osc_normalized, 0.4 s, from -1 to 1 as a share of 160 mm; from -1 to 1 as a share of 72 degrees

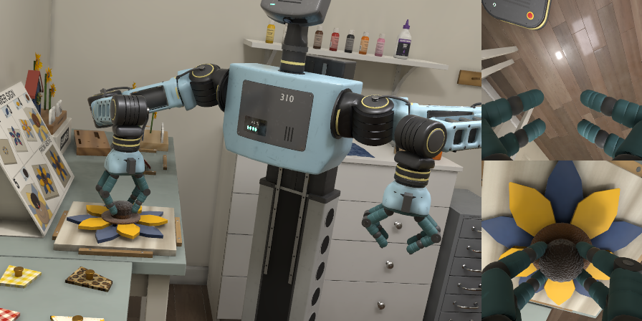R 411 -196 910, 0 0 -100, -88 47 0, 31, tips 19 -23 130, 19 23 131, -19 23 131, -19 -24 131. L 301 395 971, 0 0 -100, -26 97 0, 34, tips 18 25 109, 19 -25 110, -19 -25 110, -19 25 109. Base. Camera 1260 605 1355, -83 -49 -26, -53 84 12

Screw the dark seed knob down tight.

[0.000, 0.000, 0.000, 0.000, 0.000, 0.000, 0.36, 0.009, -0.132, 0.044, -0.006, 0.198, 0.082, -0.006, 0.220, 0.100, -0.006, -0.210, 0.088, 0.000, 0.000, 0.000, 0.000, 0.000, 0.000, 0.39, 0.000, 0.000, 0.000, 0.000, 0.000, 0.000, 0.000, 0.000, 0.000, 0.000, 0.000, 0.000, 0.000, 0.000, 0.000]
